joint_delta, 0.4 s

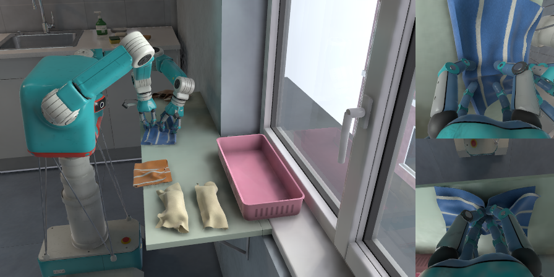R joints 130 19 -108 108 112 -51 59, 337 26 44, 9 -2 -100, 74 67 5, 0, tips 0 -6 124, 10 0 124, 0 6 125, -5 0 123. L joints 94 26 -83 79 -67 89 -68, 414 29 20, -38 2 -93, -69 -67 27, 46, tips 0 30 123, 29 0 123, 0 -29 123, -31 0 123. Torso joints 302. Base. Camera 376 -1494 768, 12 88 -47, 99 -14 -1

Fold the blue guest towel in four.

Rt500525482i467500474m500467471r531500475 L497497498494498499496487t500492500i494500500m500506500r506500500 B500500500
